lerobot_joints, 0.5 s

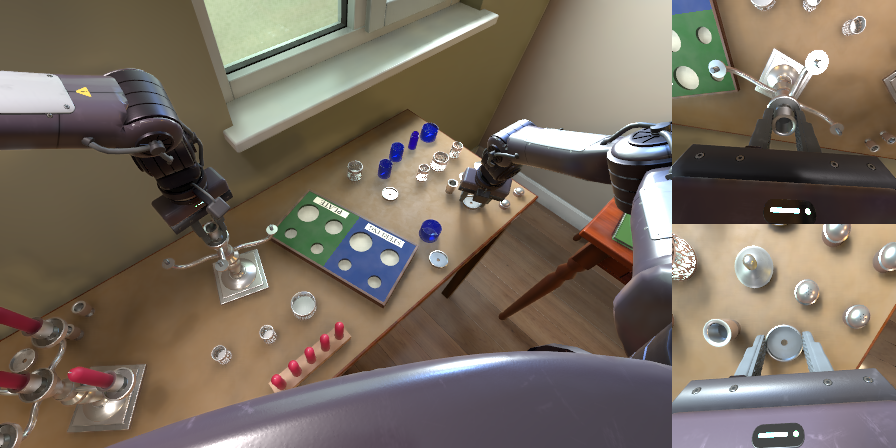R joints 75 48 -121 49 -40 6 -43, 568 -523 797, 21 -15 -97, -58 -82 0, 45. L joints 117 23 -133 99 -56 19 -166, 495 135 990, 0 0 -100, -53 85 0, 26. Torso joints 800. Base. Camera 125 -19 1499, 54 -13 -83, -23 -97 0
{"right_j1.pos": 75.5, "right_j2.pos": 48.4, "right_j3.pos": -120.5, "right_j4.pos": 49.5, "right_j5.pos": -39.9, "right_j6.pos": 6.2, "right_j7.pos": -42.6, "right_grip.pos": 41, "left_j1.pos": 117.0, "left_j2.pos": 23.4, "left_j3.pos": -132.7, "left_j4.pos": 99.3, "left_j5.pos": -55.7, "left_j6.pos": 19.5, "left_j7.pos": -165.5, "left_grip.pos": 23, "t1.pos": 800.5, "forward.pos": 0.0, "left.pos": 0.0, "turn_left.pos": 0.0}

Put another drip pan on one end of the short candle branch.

{"right_j1.pos": 75.4, "right_j2.pos": 48.4, "right_j3.pos": -120.5, "right_j4.pos": 49.4, "right_j5.pos": -39.9, "right_j6.pos": 6.2, "right_j7.pos": -42.6, "right_grip.pos": 32, "left_j1.pos": 116.6, "left_j2.pos": 23.6, "left_j3.pos": -132.1, "left_j4.pos": 99.1, "left_j5.pos": -56.3, "left_j6.pos": 19.3, "left_j7.pos": -162.7, "left_grip.pos": 37, "t1.pos": 800.4, "forward.pos": 0.0, "left.pos": 0.0, "turn_left.pos": 0.0}
